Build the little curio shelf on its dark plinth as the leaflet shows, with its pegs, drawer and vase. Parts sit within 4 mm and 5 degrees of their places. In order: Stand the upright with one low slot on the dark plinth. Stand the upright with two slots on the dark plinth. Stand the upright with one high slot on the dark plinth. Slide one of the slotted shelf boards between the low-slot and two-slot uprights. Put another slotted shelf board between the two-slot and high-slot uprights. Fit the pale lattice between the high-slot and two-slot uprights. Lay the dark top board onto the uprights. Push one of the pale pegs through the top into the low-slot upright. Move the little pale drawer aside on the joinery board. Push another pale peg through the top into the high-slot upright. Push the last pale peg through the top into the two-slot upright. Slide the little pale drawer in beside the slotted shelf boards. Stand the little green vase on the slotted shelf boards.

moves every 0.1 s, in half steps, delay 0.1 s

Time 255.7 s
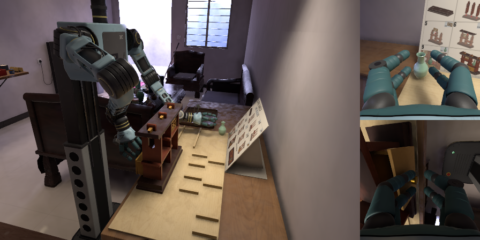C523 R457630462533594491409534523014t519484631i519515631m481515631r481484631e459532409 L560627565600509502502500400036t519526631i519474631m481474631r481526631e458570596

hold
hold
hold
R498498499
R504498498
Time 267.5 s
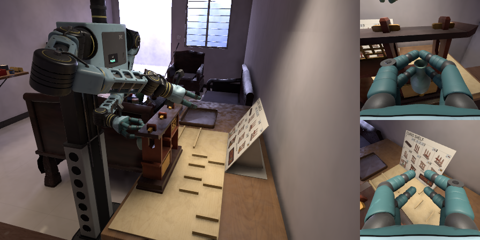C523 R519565467577542547552500415014t519485631i519515631m481515631r481484631e427524386 L466598461591510459458502409000t519505630i519492630m481486631r481517631e422580559

L542500483e525502482
L544500482
L542502483
L542502483
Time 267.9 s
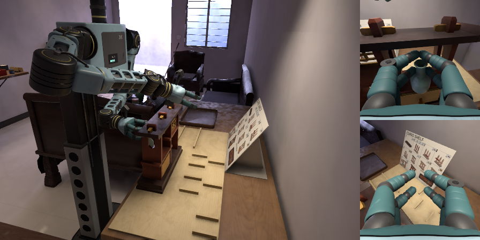C523 R519565466577542547552500415014t519485631i519515631m481515631r481484631e427524386 L473598458591510459458502409000t519505630i519492630m481486631r481517631e425580556

L541502485
L534500487
L522502492e523500491
L510504498e521500494
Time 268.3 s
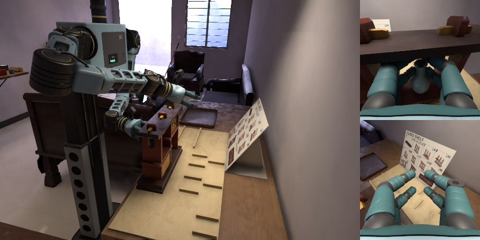C523 R519565467577542547552500415014t519485631i519515631m481515631r481484631e427524386 L480599455591510459459502409000t519505630i519492630m481486631r481517631e429580553

L502504501
L500504503
hold
hold
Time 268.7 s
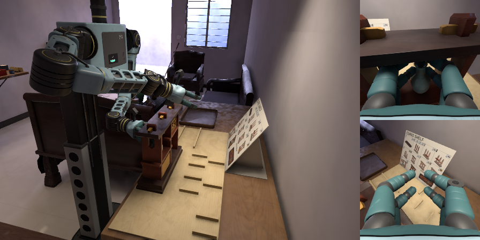C523 R519565467577542547552500415014t519485631i519515631m481515631r481484631e427524386 L482600454591510459458502409000t519505630i519492630m481486631r481517631e431580552

hold
Li500503499
Lt500504501i500498500m500501499r500498499
Lt500512501i500491501m500497500r500501500
Lt500516501i500487501m500494500r500503500
Lr500503500
